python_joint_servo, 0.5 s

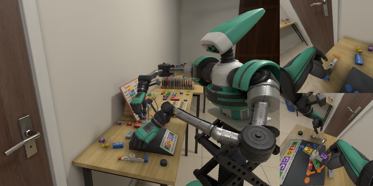R joints 97 54 -90 110 -92 50 -163, 504 -80 141, -12 13 -98, 74 67 0, 5, tips 16 33 124, 15 62 126, 6 44 67, -10 41 59, -21 41 54. L joints 56 42 -57 112 24 -77 97, 574 107 84, 23 -38 -90, -87 -50 -1, 17, tips 15 -24 125, 15 -70 126, 7 -43 74, -10 -40 66, -21 -39 59. Torso joints 213. Base. Camera 693 834 519, -19 -95 -25, -98 20 -4
right.servo_j([1.696, 0.950, -1.579, 1.919, -1.601, 0.872, -2.853])
right.gripper.move(0.005)
right.move_thumb(0.016, 0.033, 0.124)
right.move_index(0.015, 0.062, 0.126)
right.move_middle(0.006, 0.044, 0.067)
right.move_ring(-0.010, 0.041, 0.059)
right.move_little(-0.021, 0.041, 0.054)
left.servo_j([0.978, 0.742, -0.998, 1.957, 0.419, -1.337, 1.696])
left.gripper.move(0.017)
left.move_thumb(0.015, -0.024, 0.125)
left.move_index(0.015, -0.070, 0.126)
left.move_middle(0.007, -0.043, 0.074)
left.move_ring(-0.010, -0.040, 0.066)
left.move_little(-0.021, -0.039, 0.059)
torso.move(0.213)
base.move(0.000, 0.000, 0.000)

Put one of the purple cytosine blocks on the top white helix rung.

right.servo_j([1.684, 0.942, -1.579, 1.920, -1.605, 0.858, -2.928])
right.gripper.move(0.000)
right.move_thumb(0.016, 0.038, 0.123)
right.move_index(0.016, 0.056, 0.125)
right.move_ring(-0.011, 0.042, 0.059)
right.move_little(-0.021, 0.040, 0.054)
left.servo_j([0.978, 0.744, -0.997, 1.958, 0.419, -1.339, 1.697])
left.move_thumb(0.015, -0.025, 0.125)
left.move_index(0.015, -0.069, 0.126)
left.move_ring(-0.010, -0.040, 0.065)
